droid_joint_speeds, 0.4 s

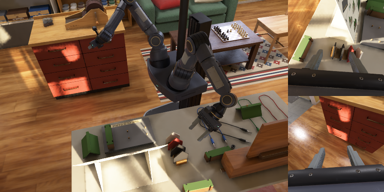R joints 30 28 43 106 86 -80 115, 506 -374 209, 33 -69 -64, -90 -43 0, 56. L joints 48 11 -43 90 54 71 69, 246 637 217, 68 0 -73, 0 -100 0, 66. Torso joints 484. Base. Camera 708 1171 1148, -25 -66 -70, -92 39 -4

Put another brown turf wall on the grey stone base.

[0.00, 0.00, 0.00, 0.00, 0.00, 0.00, 0.00, 0.49, 0.00, 0.00, 0.00, 0.00, 0.00, 0.00, 0.00, 0.40, 0.000, -0.010, 0.071, -0.241]
